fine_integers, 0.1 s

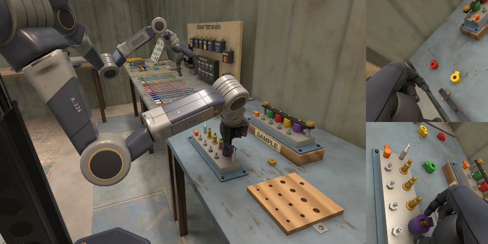R 516 -162 65, 0 0 -100, 63 78 0, 20, tips 16 23 124, 15 72 125, 7 45 63, -10 43 56, -22 42 51. L 548 278 214, -1 -1 -100, -97 23 1, 33, tips 15 -14 125, 15 -79 125, 6 -44 74, -10 -40 66, -21 -39 60. Base. Camera 204 -688 425, 28 87 -41, 94 -33 -5
51617,-16201,6458,-10502,-29594,-46,2027,1621,2318,12410,1524,7231,12530,662,4460,6325,-1033,4305,5565,-2207,4214,5083,54817,27837,21374,19397,-24556,-26,3275,1544,-1362,12458,1529,-7912,12533,634,-4362,7445,-957,-3991,6631,-2135,-3908,5978,0,0,0

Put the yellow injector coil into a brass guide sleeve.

51350,-16828,8733,-10907,-29470,-39,2177,1521,2114,12410,1519,7244,12528,662,4449,6952,-1030,4135,6140,-2151,4048,5547,60348,24351,18240,19128,-24875,32,3199,1544,-1498,12452,1529,-7662,12491,534,-4362,7441,-1057,-3991,6633,-2093,-3920,5974,-1,0,2
